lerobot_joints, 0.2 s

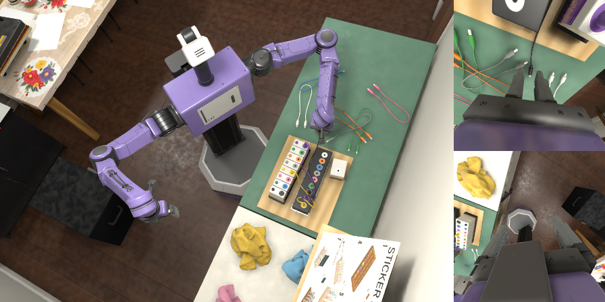R joints 154 66 52 91 -7 -147 101, 441 -419 1209, 0 0 -100, -36 -93 0, 94. L joints 77 81 94 123 46 113 -42, 388 347 905, -10 10 -99, -74 -67 0, 25. Torso joints 749. Base. Camera 901 -167 2490, -39 6 -92, 51 84 -17
{"right_j1.pos": 154.4, "right_j2.pos": 66.3, "right_j3.pos": 51.8, "right_j4.pos": 90.8, "right_j5.pos": -7.5, "right_j6.pos": -146.7, "right_j7.pos": 101.0, "right_grip.pos": 100, "left_j1.pos": 77.4, "left_j2.pos": 80.9, "left_j3.pos": 94.0, "left_j4.pos": 123.0, "left_j5.pos": 46.2, "left_j6.pos": 112.7, "left_j7.pos": -42.1, "left_grip.pos": 26, "t1.pos": 748.9, "forward.pos": 0.0, "left.pos": 0.0, "turn_left.pos": 0.0}

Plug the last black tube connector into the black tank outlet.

{"right_j1.pos": 154.4, "right_j2.pos": 66.5, "right_j3.pos": 51.8, "right_j4.pos": 91.1, "right_j5.pos": -7.6, "right_j6.pos": -146.6, "right_j7.pos": 101.0, "right_grip.pos": 100, "left_j1.pos": 74.5, "left_j2.pos": 74.0, "left_j3.pos": 90.8, "left_j4.pos": 118.2, "left_j5.pos": 33.9, "left_j6.pos": 128.4, "left_j7.pos": -44.4, "left_grip.pos": 26, "t1.pos": 750.3, "forward.pos": 0.0, "left.pos": 0.0, "turn_left.pos": 0.0}
